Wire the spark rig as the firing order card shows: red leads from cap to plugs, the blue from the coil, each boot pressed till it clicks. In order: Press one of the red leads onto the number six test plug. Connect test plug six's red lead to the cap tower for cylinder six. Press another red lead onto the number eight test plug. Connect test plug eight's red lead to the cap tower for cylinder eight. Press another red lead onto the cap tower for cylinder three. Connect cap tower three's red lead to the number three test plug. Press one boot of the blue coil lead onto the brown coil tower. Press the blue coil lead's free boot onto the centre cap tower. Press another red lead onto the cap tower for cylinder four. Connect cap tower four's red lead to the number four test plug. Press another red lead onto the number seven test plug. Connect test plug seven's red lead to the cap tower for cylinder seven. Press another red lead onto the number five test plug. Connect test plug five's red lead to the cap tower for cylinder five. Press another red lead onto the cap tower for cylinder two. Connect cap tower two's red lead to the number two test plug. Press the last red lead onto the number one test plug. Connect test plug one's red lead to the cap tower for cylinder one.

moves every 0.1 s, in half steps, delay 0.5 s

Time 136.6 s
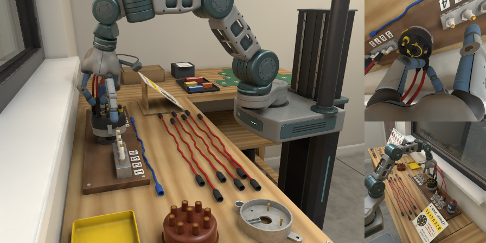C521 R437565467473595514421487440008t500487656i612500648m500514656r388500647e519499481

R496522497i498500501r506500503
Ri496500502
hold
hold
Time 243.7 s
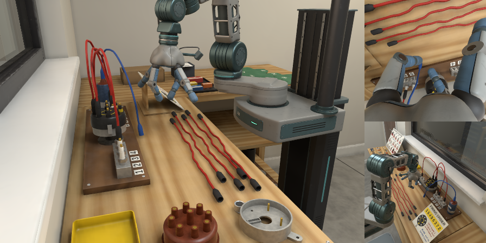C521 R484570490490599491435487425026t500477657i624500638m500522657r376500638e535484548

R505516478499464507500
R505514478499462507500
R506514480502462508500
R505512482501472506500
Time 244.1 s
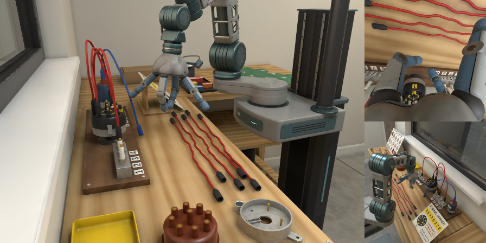C521 R486575482488598487470484406026t500477657i624500638m500522657r376500638e534485544

R502506490499486503500
hold
hold
hold
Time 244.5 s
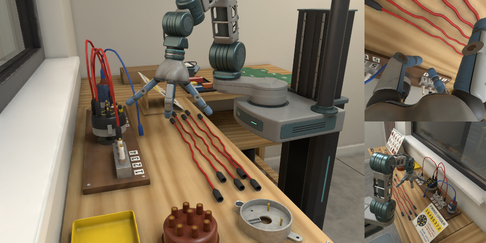C521 R487579477486598484499484401026t500477657i624500638m500522657r376500638e533485541

hold
R492502524503502501500t500502499m500497499
R482504551505502502500t500505498i498500502m500492497r502500502
R475506574507504501500t500502500i499500500m500497499r500500499
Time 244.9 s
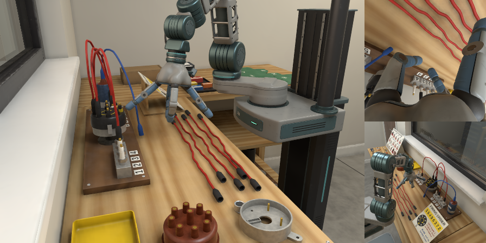C521 R488580475486597483513485402026t500477657i624500638m500522657r376500638e532485540

R469510584506504499500t500499501i501500499m500502501
R460518574504506500500i501500499
R450526557503506501500
R444534527e467518491
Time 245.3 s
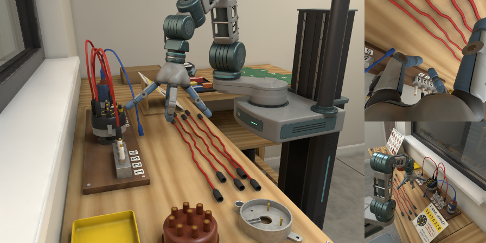C521 R486581478485598484512486402024t500479657i624500638m500521657r376500638e533485541

R442542503t500499500
R446544493
R450540488
R463532493
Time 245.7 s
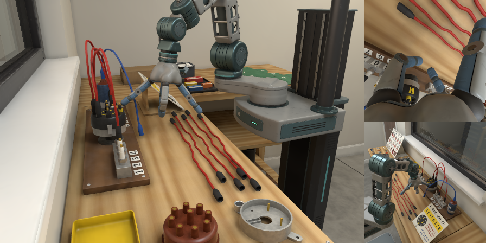C521 R479584494485598488509489401023t500479657i624500638m500521657r376500638e533485547

R479524497
R488516497
R490510498
R496506500
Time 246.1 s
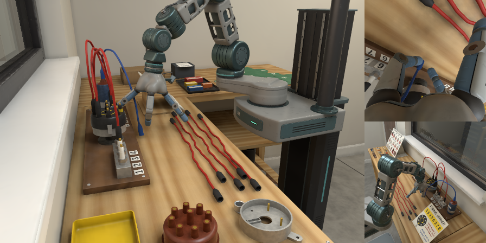C521 R467592495485598489508490401024t500478657i624500638m500521657r376500638e525489543

hold
hold
hold
R497500499
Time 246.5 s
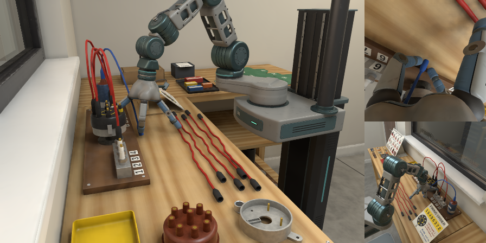C521 R462597494484598489508490401024t500478657i624500638m500521657r376500638e519492539

R494500501t500504500m500496500
hold
Rt500505500m500495500
Rt500505500m500495500
Rt500505500m500495500
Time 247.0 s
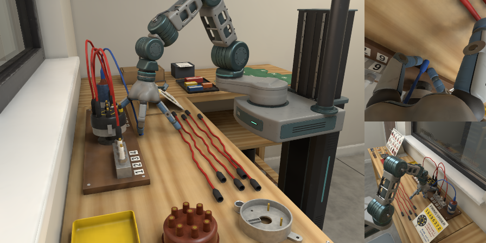C521 R462598494484598489508490401024t500478657i624500638m500521657r376500638e518492539

Rt500503500m500499500
Rt500506497i499500501m500491496r501500501
R500500500t500511494i495500505m500482491r504500504
Rt500515492i493500506m500477487r507500506
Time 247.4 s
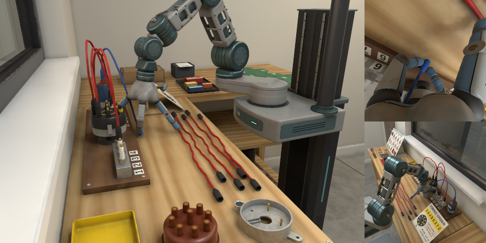C521 R461598494484598489508490401017t500482657i624500638m500518657r376500638e518493539

Ri493500506r507500506
Ri493500505r507500505
Rt500513493i493500505r507500505
Ri493500505r507500505
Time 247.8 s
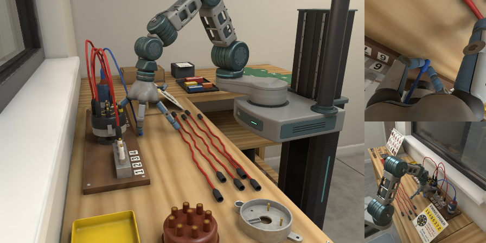C521 R461598494484598489508490401012t500485658i624500638m500516658r376500638e518493539

R503496501i493500505r507500505
R514484502i493500505r507500505
R529468504
R553450510i499500500
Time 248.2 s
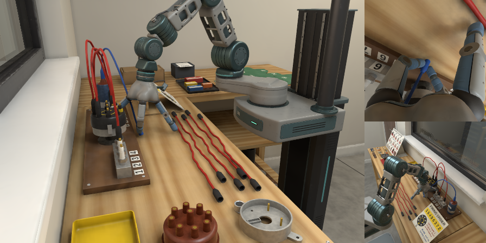C521 R461598494484598489508490401009t500487657i616500645m500515658r384500645e518493539

R575438513i503500498r500500499
R589428515i502500498r498500499
R585424515501496502500i498500501r501500500
R545422512496480511500r503500502
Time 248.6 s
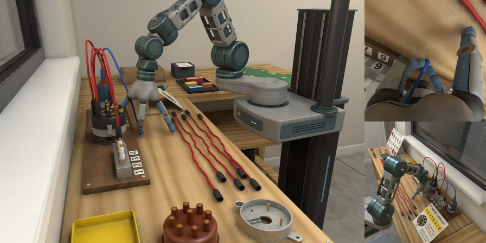C521 R462596495484598489508490401009t500487657i607500651m500515658r392500651e519492539

R503424507492462520500i495500503r502500501
R484436503493450523500r502500501
R483448501499446525500
R485456501502444528500
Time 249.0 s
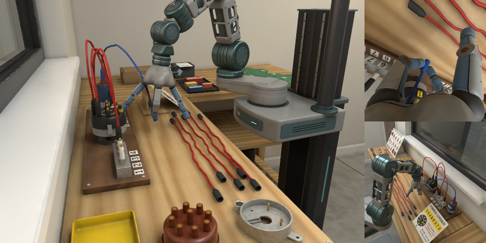C521 R477584497484598488508490401009t500487657i607500651m500515658r394500652e533485549

R482458500503444530500r502500501
R471452496504448531500
R458450487504456531500
R442468472501472521500
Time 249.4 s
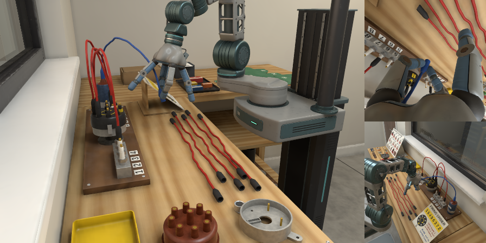C521 R481568498475595479533488406009t500487657i603500654m500515658r396500653e545483561

R432490459
R429508454
R435518456
R438522459
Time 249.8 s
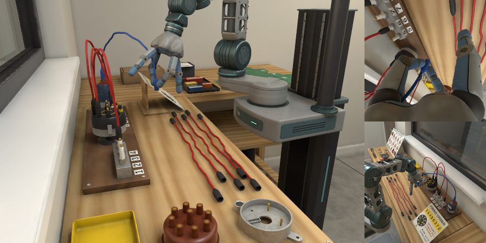C521 R476558498466589470568502427009t500487657i602500654m500515658r398500654e550483566

R438522459
R440522458
R443518461
R453516467
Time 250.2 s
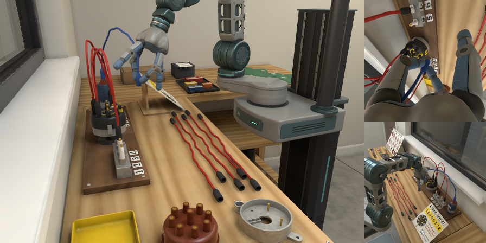C521 R463555490462586466577509437009t500487657i602500654m500515658r398500654e542483558

R466512476
R481506487
hold
hold
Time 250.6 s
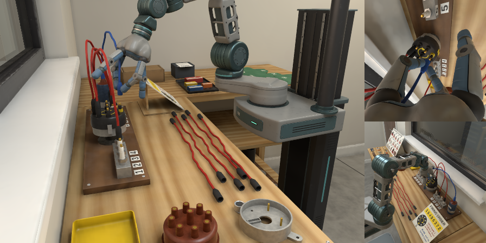C521 R450559482462586466577509436009t500487657i602500654m500515658r398500654e529486547

hold
R503502501e501506506
R503506501
R504510503
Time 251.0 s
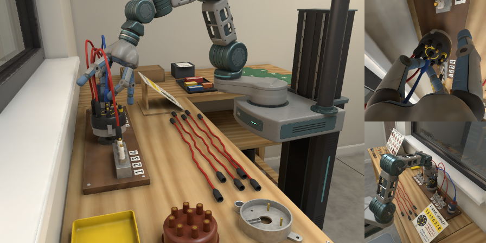C521 R442562476462586466576509436009t500487657i602500654m500515658r399500654e522488541

R502512499
R500512500
R500510500
R499510498
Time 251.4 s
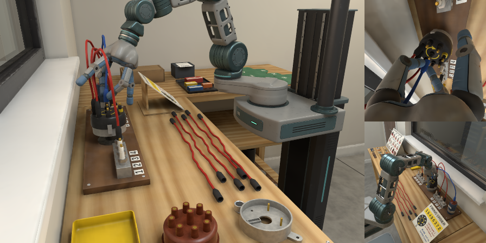C521 R442562476461586466576509436009t500487657i602500654m500515658r399500654e522489542

R499510498
R497508499
R498506501
R499504498
